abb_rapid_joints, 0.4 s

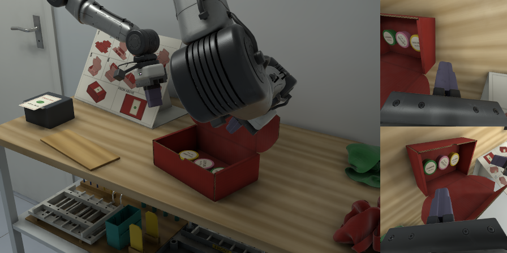R joints -7 52 -45 120 66 -53 3, 205 -171 1051, -13 62 -77, -50 63 60, 0. L joints -33 40 -39 123 14 -54 63, 97 161 993, 9 -35 -93, -25 90 -36, 0. Torso joints 685. Base. Camera -171 -1025 1472, 27 87 -42, 95 -30 0
T_ROB_R: MoveAbsJ [-7.4,51.7,-44.9,119.7,65.6,-53.4,2.8], vmax, fine, tool0;
T_ROB_R: g_MoveTo 0.0;
T_ROB_L: MoveAbsJ [-33.1,39.7,-39.4,123.0,14.2,-54.5,63.4], vmax, fine, tool0;
T_ROB_L: g_MoveTo 0.0;
Set_torso [685.1];
Set_base [0.0,0.0,0.0];

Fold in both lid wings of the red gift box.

T_ROB_R: MoveAbsJ [3.5,52.1,-45.6,111.9,71.7,-65.2,-1.7], vmax, fine, tool0;
T_ROB_R: g_MoveTo 0.1;
T_ROB_L: MoveAbsJ [-21.9,51.3,-38.9,124.3,36.6,-50.3,53.4], vmax, fine, tool0;
